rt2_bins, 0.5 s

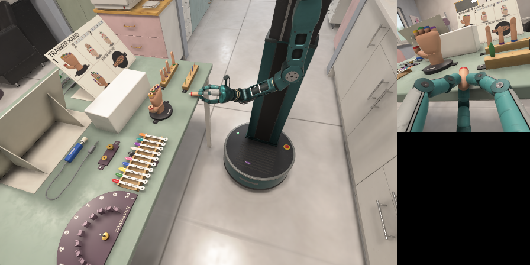R 226 -341 879, 35 -93 6, -65 -29 -71, 10, tips 0 -13 153, 11 7 153, -11 6 152. Base. Camera 922 9 1556, -54 -30 -79, -41 91 -7

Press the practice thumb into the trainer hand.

0 146 111 156 140 122 153 255 128 128 128 128 128 128 128 128 128 128 128 128
